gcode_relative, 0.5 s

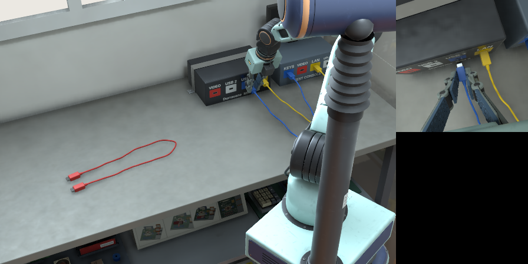R 556 -430 70, 38 -17 -91, -41 -91 0, 17. Base. Camera -429 816 1112, 56 -55 -61, -72 -69 -4

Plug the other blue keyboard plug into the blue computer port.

G91 G1 X17.3 Y-7.3 Z-0.3 A0.0 B0.0 C0.0 S0.0
